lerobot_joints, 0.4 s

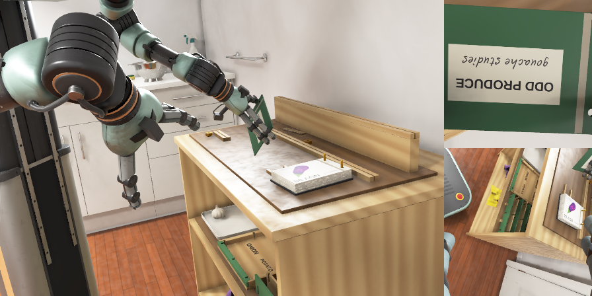R joints -16 9 119 55 -102 -57, 298 -101 210, -11 71 -70, 35 69 64, 126, tips 0 -75 146, 12 74 147, -12 74 147. L joints -45 33 113 -33 -54 -30, 288 496 128, 50 58 -64, -39 81 43, 126, tips 0 89 137, 12 -87 138, -12 -88 138. Torso joints 899. Base. Camera 613 -610 390, -37 89 -28, 93 36 -10
{"right_j1.pos": -16.3, "right_j2.pos": 8.6, "right_j3.pos": 119.0, "right_j4.pos": 55.2, "right_j5.pos": -101.9, "right_j6.pos": -57.3, "right_grip.pos": 100, "right_thumb_x.pos": 0.0, "right_thumb_y.pos": -74.9, "right_thumb_z.pos": 145.6, "right_index_x.pos": 11.5, "right_index_y.pos": 73.6, "right_index_z.pos": 146.7, "right_middle_x.pos": -11.5, "right_middle_y.pos": 73.6, "right_middle_z.pos": 146.7, "left_j1.pos": -45.0, "left_j2.pos": 32.6, "left_j3.pos": 112.8, "left_j4.pos": -32.6, "left_j5.pos": -53.9, "left_j6.pos": -30.3, "left_grip.pos": 100, "left_thumb_x.pos": 0.0, "left_thumb_y.pos": 88.9, "left_thumb_z.pos": 136.5, "left_index_x.pos": 11.5, "left_index_y.pos": -86.7, "left_index_z.pos": 138.4, "left_middle_x.pos": -11.5, "left_middle_y.pos": -88.3, "left_middle_z.pos": 137.5, "t1.pos": 899.0, "forward.pos": 0.0, "left.pos": 0.0, "turn_left.pos": 0.0}

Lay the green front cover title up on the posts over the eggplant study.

{"right_j1.pos": -16.3, "right_j2.pos": 8.6, "right_j3.pos": 118.9, "right_j4.pos": 55.2, "right_j5.pos": -101.8, "right_j6.pos": -57.4, "right_grip.pos": 100, "right_thumb_x.pos": 0.0, "right_thumb_y.pos": -74.9, "right_thumb_z.pos": 145.6, "right_index_x.pos": 11.5, "right_index_y.pos": 73.6, "right_index_z.pos": 146.8, "right_middle_x.pos": -11.5, "right_middle_y.pos": 73.6, "right_middle_z.pos": 146.8, "left_j1.pos": -24.0, "left_j2.pos": 18.7, "left_j3.pos": 111.4, "left_j4.pos": -12.0, "left_j5.pos": -70.0, "left_j6.pos": -81.4, "left_grip.pos": 100, "left_thumb_x.pos": 0.0, "left_thumb_y.pos": 80.1, "left_thumb_z.pos": 141.1, "left_index_x.pos": 11.5, "left_index_y.pos": -80.6, "left_index_z.pos": 141.6, "left_middle_x.pos": -11.5, "left_middle_y.pos": -79.9, "left_middle_z.pos": 142.0, "t1.pos": 899.1, "forward.pos": 0.0, "left.pos": -0.1, "turn_left.pos": 0.0}
